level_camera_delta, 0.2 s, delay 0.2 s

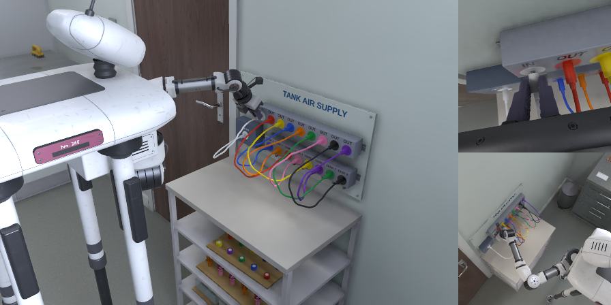R 113 651 1536, 45 78 43, 68 1 -73, 13. Base. Camera 924, 0 47 88, 100 0 0

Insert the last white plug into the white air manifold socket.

R513500512502500497487 B500500500
